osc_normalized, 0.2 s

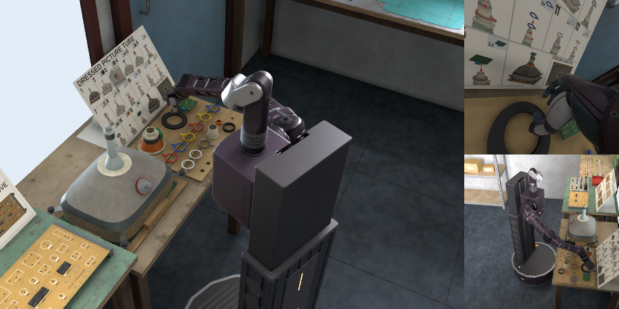R 697 -234 737, 4 13 -99, 94 -34 -1, 19, tips 14 17 90, 14 61 91, 5 37 63, -8 34 56, -18 33 50. Base. Camera -601 732 2067, 50 -51 -70, -69 -73 3

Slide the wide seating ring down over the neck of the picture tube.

[-0.002, 0.002, -0.002, 0.000, 0.000, 0.000, 0.51, 0.000, 0.000, 0.000, 0.000, 0.000, 0.000, 0.000, 0.000, 0.000, 0.000, 0.000, 0.000, 0.000, 0.000, 0.000, 0.000, 0.000, 0.000]
